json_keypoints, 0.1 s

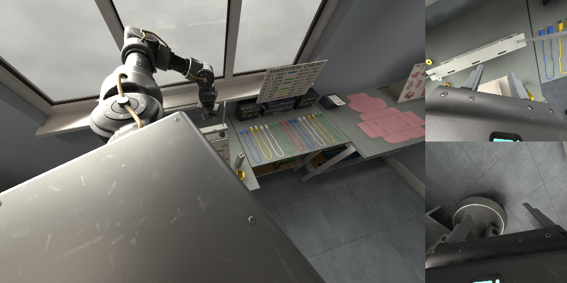R 59 -401 654, 0 0 -100, -71 -71 1, 110. L 401 526 992, 12 9 -99, 60 -80 0, 54. Base. Head 55 57. Camera 91 58 1608, 32 45 -83, 82 -58 0
{"right": {"points": [59.9, -400.8, 773.6, 105.3, -355.1, 653.3, 13.4, -447.1, 654.0]}, "left": {"points": [386.4, 515.6, 1110.7, 423.1, 496.9, 992.1, 379.0, 555.9, 992.0]}, "base": [0.0, 0.0, 0.000], "head": [0.957, 0.988]}

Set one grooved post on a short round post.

{"right": {"points": [59.9, -400.9, 773.6, 105.3, -355.3, 653.3, 13.4, -447.2, 653.9]}, "left": {"points": [397.3, 498.1, 1120.3, 438.8, 488.3, 1002.2, 385.3, 539.0, 1002.2]}}
